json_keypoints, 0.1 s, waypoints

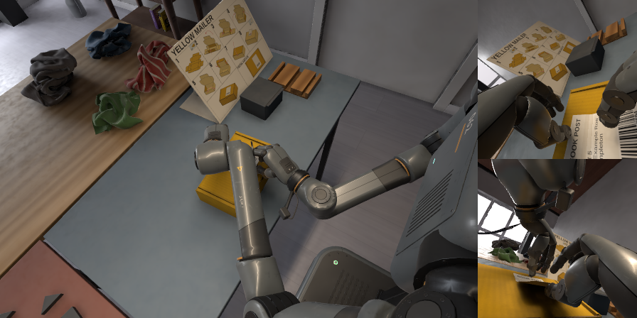R 495 -43 111, 80 -5 -60, 55 -36 76, 9, tips 18 27 124, 25 62 125, 6 44 72, -13 40 64. L 603 -48 95, 15 -18 -97, -61 76 -23, 26, tips 20 -25 124, 25 -68 125, 6 -68 125, -15 -69 121. Base. Camera 230 311 794, 37 -41 -83, -83 -55 -10
{"right": {"points": [399.5, -37.4, 182.9, 487.0, -37.9, 99.5, 503.2, -48.4, 121.6], "thumb": [17.6, 26.9, 123.9], "index": [24.8, 61.9, 125.0], "middle": [5.6, 43.6, 72.4], "ring": [-13.2, 40.4, 63.9]}, "left": {"points": [584.9, -26.9, 212.0, 589.0, -30.8, 89.9, 617.0, -65.6, 100.6], "thumb": [20.1, -25.5, 123.6], "index": [25.4, -67.9, 124.9], "middle": [5.6, -67.9, 124.5], "ring": [-14.5, -68.6, 121.2]}, "base": [0.0, 0.0, 0.000]}

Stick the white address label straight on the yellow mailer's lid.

{"right": {"points": [383.2, -39.1, 184.0, 470.2, -39.0, 99.8, 487.4, -50.0, 123.3], "thumb": [16.3, 25.4, 123.0], "index": [25.2, 62.5, 125.6], "middle": [5.6, 43.7, 73.9], "ring": [-13.2, 40.5, 66.3]}, "left": {"points": [586.4, -24.9, 202.8, 589.2, -27.4, 80.4, 618.9, -64.4, 91.6], "thumb": [16.4, -22.1, 124.3], "index": [25.3, -68.1, 124.9], "middle": [5.6, -68.1, 125.1], "ring": [-15.1, -69.3, 121.3]}, "base": [0.0, 0.0, 0.001]}
